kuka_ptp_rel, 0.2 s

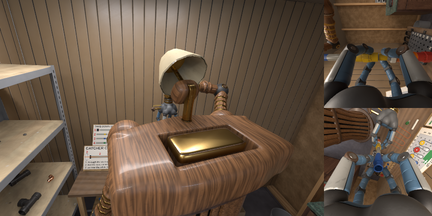R joints 42 110 -66 131 122 -93 134, 415 -76 590, -2 1 -100, 77 -63 -2, 42, tips 0 -30 178, 32 0 178, 0 31 179, -30 -1 178. L joints 83 22 -104 119 108 -76 -24, 416 -72 356, -27 -96 1, -68 18 -71, 35, tips 0 26 178, 31 0 177, -2 -29 178, -23 -1 178. Torso joints 531. Base. Camera -453 298 1127, 86 -33 -39, -33 -94 5

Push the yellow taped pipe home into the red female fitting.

R: GRIP(41.0)
R: SET_middle({middle_x 0.5, middle_y -1.0, middle_z 0.4})
R: SET_ring({ring_x -0.2, ring_y 1.0, ring_z 0.0})
L: GRIP(19.8)
L: SET_middle({middle_x 1.3, middle_y 0.5, middle_z 0.0})
